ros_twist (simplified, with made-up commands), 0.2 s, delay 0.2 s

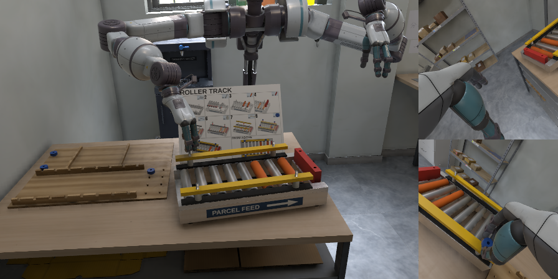R 738 -324 1007, -2 5 -100, 96 29 0, 20, tips 21 36 153, 34 76 155, 9 78 154. L 524 378 1180, 0 0 -100, -100 0 0, 119, tips 21 14 152, 30 -130 154, 6 -130 154. Base. Camera 1812 -272 1512, -91 1 -42, 4 100 -5

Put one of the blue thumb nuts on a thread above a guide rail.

right_twist: {linear: {x: 0.001, y: -0.001, z: -0.020}, angular: {x: 0.00, y: 0.00, z: 0.00}}
right_gripper: {position: 0.006}
right_thumb: {thumb_x: 0.000, thumb_y: 0.000, thumb_z: 0.000}
right_index: {index_x: 0.000, index_y: 0.000, index_z: 0.000}
right_middle: {middle_x: 0.000, middle_y: 0.000, middle_z: 0.000}
left_twist: {linear: {x: 0.000, y: 0.000, z: 0.000}, angular: {x: 0.00, y: 0.00, z: 0.00}}
left_gripper: {position: 0.119}
left_thumb: {thumb_x: 0.000, thumb_y: 0.000, thumb_z: 0.000}
left_index: {index_x: 0.000, index_y: 0.000, index_z: 0.000}
left_middle: {middle_x: 0.000, middle_y: 0.000, middle_z: 0.000}
cmd_vel: {linear: {x: 0.000, y: 0.000}, angular: {z: 0.00}}
